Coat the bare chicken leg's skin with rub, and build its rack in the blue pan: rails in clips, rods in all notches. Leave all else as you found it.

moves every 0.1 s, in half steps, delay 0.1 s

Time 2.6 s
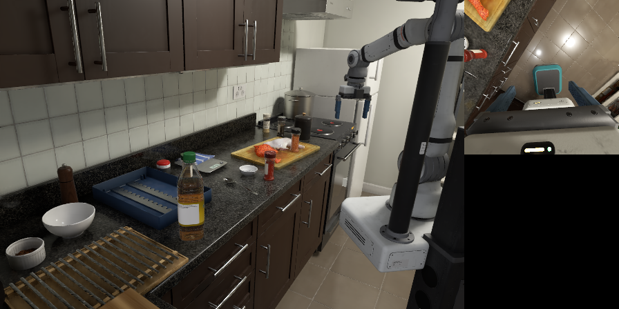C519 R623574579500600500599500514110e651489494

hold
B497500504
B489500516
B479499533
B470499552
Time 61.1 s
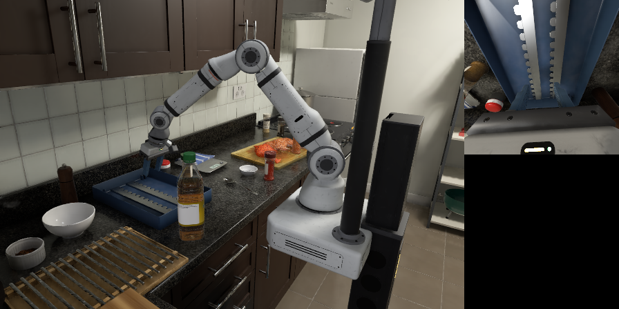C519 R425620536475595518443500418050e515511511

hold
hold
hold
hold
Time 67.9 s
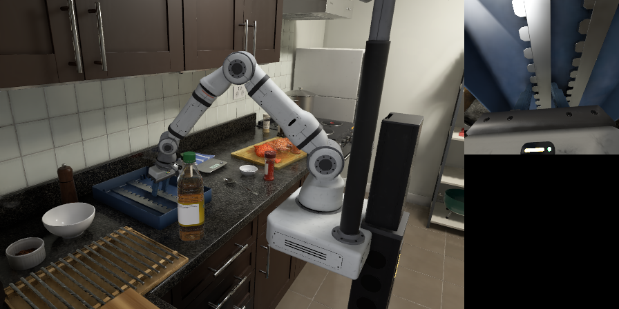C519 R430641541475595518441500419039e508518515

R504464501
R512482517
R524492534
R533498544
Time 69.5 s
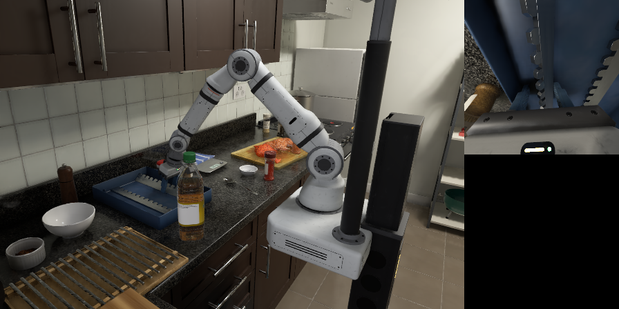C519 R437645551475595518441500419049e509518521

hold
hold
R500500500500500500460
R500500500500500500460
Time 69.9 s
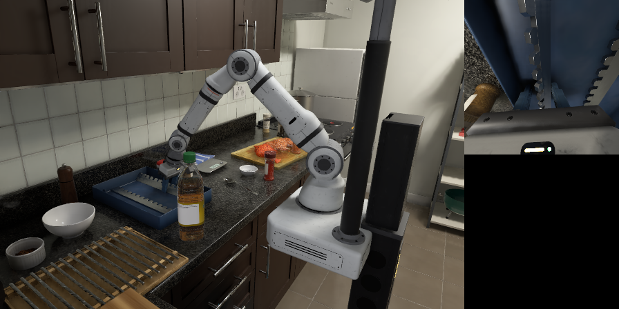C519 R437645551475595518441500419031e509518521

hold
hold
hold
hold
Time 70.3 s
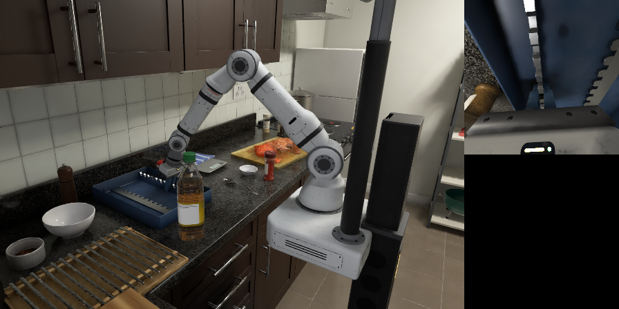C519 R437645551475595518441500419008e509518521

hold
hold
R498468494
R491440484
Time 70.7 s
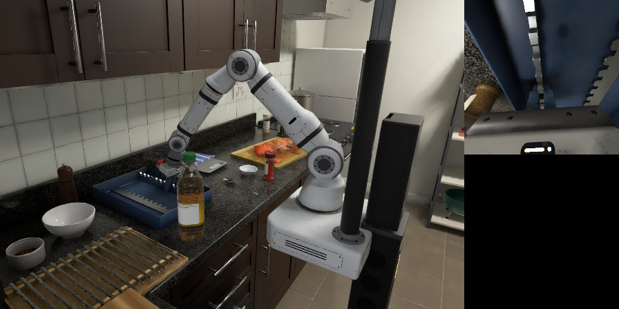C519 R437643551476595518441500419008e510517520

R469442455
R449466426
R435486410
R435494408
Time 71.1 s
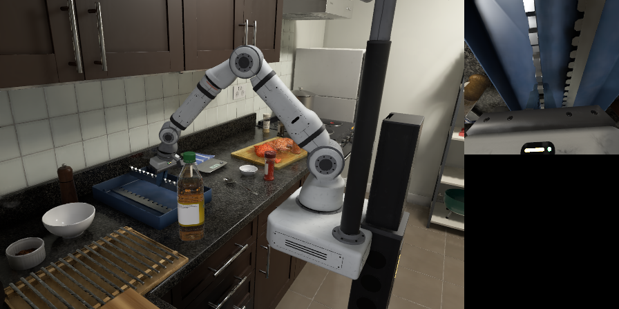C519 R427635537476595518441501419008e509516512

R437498409
R435504410
R442510418
R453512433
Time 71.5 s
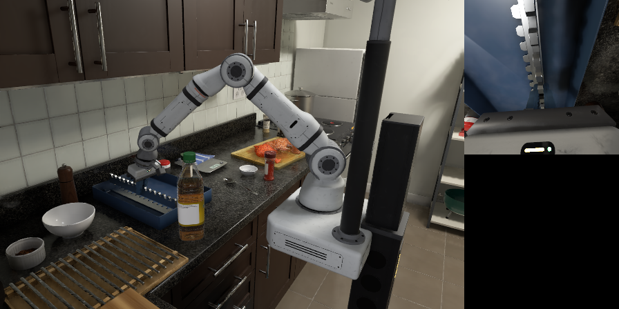C519 R415636520476595518441501419008e503521505

R473506461
hold
hold
hold
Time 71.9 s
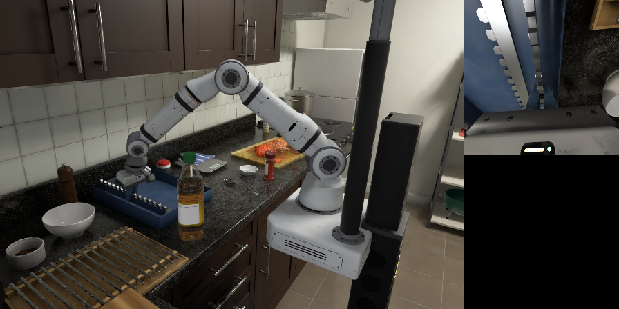C519 R410637513475595518441500419008e499525501

hold
hold
hold
hold
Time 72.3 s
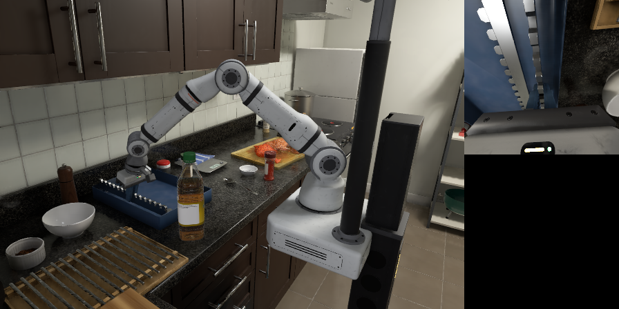C519 R410637513475595518441500419008e499525501

hold
hold
R502504499
R502512499
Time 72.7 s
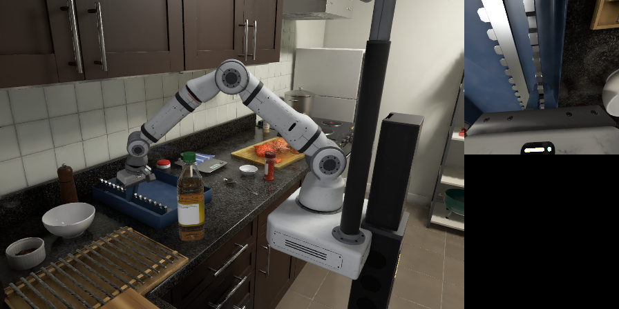C519 R410637513475595518441500419008e499525501

R500522500
R500528500
R500528500
R500524500501500502500
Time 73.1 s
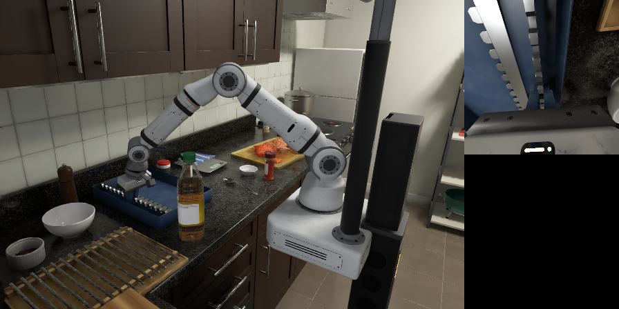C519 R410643513476595518441500419008e497528501

R502512499
hold
hold
hold
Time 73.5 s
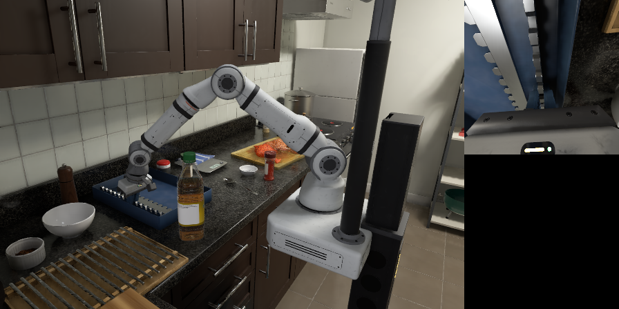C519 R410645513475595518441500419008e496529501

R500500500500500500512
hold
hold
hold
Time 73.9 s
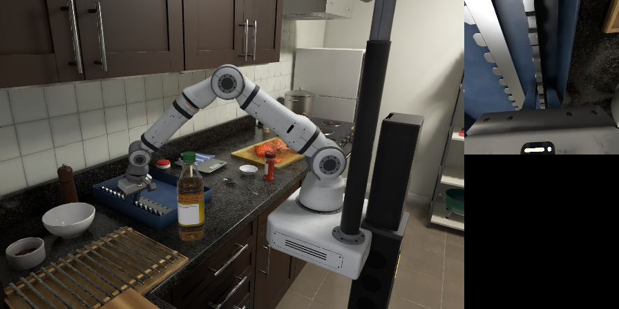C519 R410645513475595518441500419020e496529501

R501486502
R500446500
R503414503500500500530
R509416510
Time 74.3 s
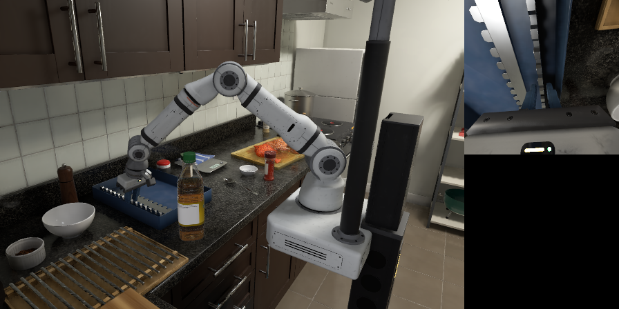C519 R410638514475595518441500419020e498527501

R517436522
R527448538
R534454548
R534464546
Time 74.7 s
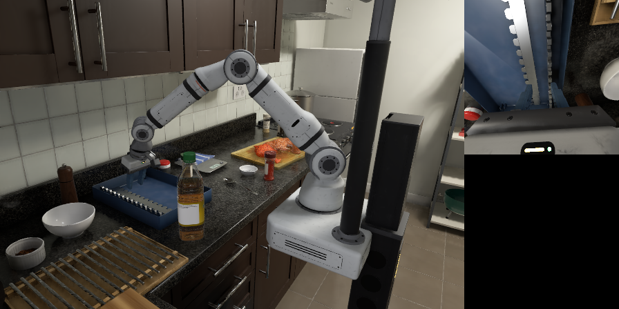C519 R415624519475595518441500419042e506518503

R526478534
R512490519
R504496505
hold
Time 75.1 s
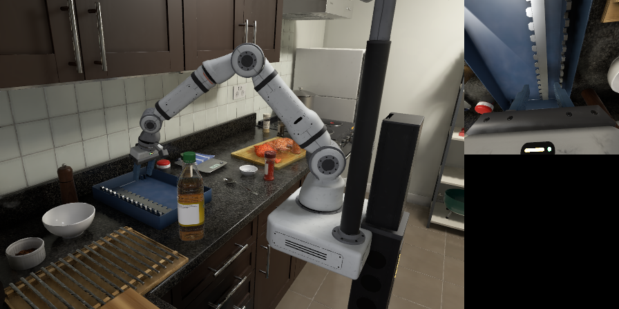C519 R419620526475595518441500419050e511513506

hold
hold
hold
hold
